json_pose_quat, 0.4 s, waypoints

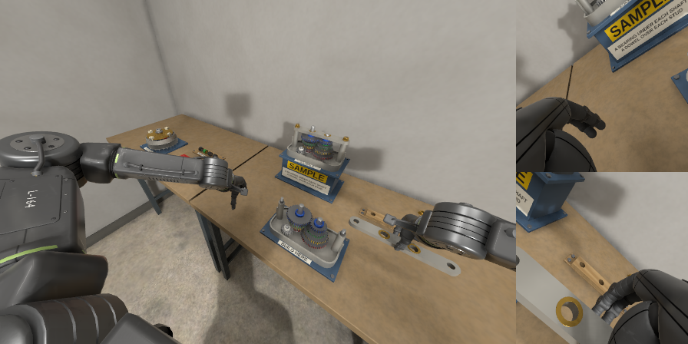R 504 -214 154, -1 0 -100, 97 -25 -1, 29, tips 13 17 105, 20 58 105, 5 58 105, -8 35 48, -18 34 43. L 496 260 131, 0 0 -100, -100 -9 0, 75, tips 13 4 104, 20 -83 105, 5 -83 105, -8 -34 55, -17 -33 50. Base. Camera 134 33 576, 72 31 -62, 39 -92 0
{"right": {"position": [0.504, -0.214, 0.154], "rotation": [0.002, -0.791, -0.612, 0.004], "gripper": 0.029, "thumb": [0.013, 0.017, 0.105], "index": [0.020, 0.058, 0.105], "middle": [0.005, 0.058, 0.105], "ring": [-0.008, 0.035, 0.048], "little": [-0.018, 0.034, 0.043]}, "left": {"position": [0.496, 0.260, 0.131], "rotation": [0.000, 0.739, -0.674, 0.000], "gripper": 0.075, "thumb": [0.013, 0.004, 0.104], "index": [0.020, -0.083, 0.105], "middle": [0.005, -0.083, 0.105], "ring": [-0.008, -0.034, 0.055], "little": [-0.017, -0.033, 0.050]}, "base": [0.000, 0.000, 0.000]}

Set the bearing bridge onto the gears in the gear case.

{"right": {"position": [0.523, -0.085, 0.187], "rotation": [0.001, -0.794, -0.608, 0.000], "gripper": 0.014, "thumb": [0.015, 0.038, 0.099], "index": [0.019, 0.047, 0.102], "middle": [0.004, 0.047, 0.101], "ring": [-0.009, 0.036, 0.047], "little": [-0.018, 0.035, 0.043]}, "left": {"position": [0.496, 0.261, 0.131], "rotation": [0.001, 0.738, -0.674, 0.000], "gripper": 0.074, "thumb": [0.012, 0.004, 0.105]}}
